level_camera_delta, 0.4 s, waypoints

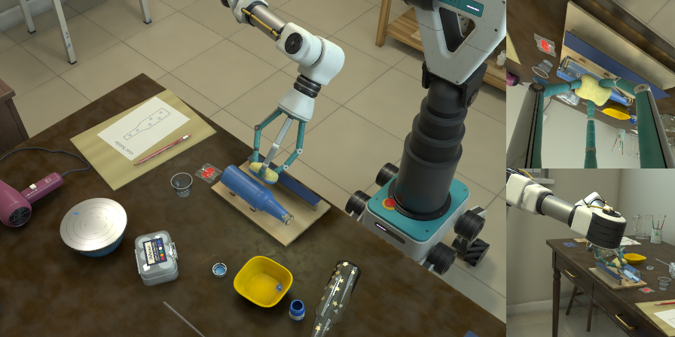R -7 1004 910, -48 74 -47, 70 0 -71, 37, tips 0 -24 200, 22 13 200, -22 13 200. Camera 1087, -2 74 67, 100 3 0

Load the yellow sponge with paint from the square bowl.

R457509531500500500485t500503499i495497499m504498499
